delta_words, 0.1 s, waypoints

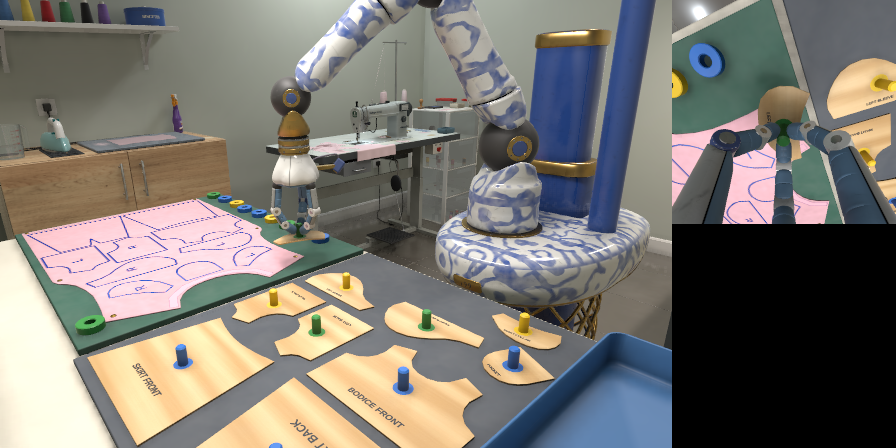R -83 295 876, 1 100 1, -18 1 -98, 9, tips 0 -14 146, 11 6 146, -11 6 146. Base. Camera 386, -1 32 95, 100 3 0

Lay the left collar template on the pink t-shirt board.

R left 21 away 6 ccw 10 close 9t500505497i491495495m509496495 B501500500
